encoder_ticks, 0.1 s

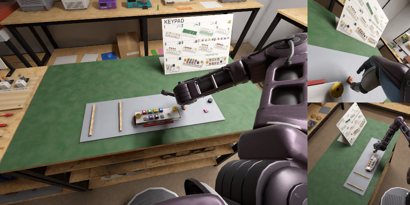R joints 107 60 -142 124 41 -80 134, 422 -325 53, 2 -4 -100, 56 -83 4, 15, tips 12 20 105, 13 59 105, 5 36 62, -8 34 55, -18 33 49. Torso joints 724. Base. Head -24 52. Camera 119 -34 559, 57 -25 -78, -40 -92 0
3265,2732,436,3458,2518,1139,3574,15,12,20,105,13,59,105,5,36,62,-8,34,55,-18,33,49,724,0,0,2048,1779,2635

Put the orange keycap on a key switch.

3238,2726,438,3437,2506,1140,3597,15,12,20,105,12,59,105,5,37,61,-8,34,55,-18,33,50,724,0,0,2048,1781,2635
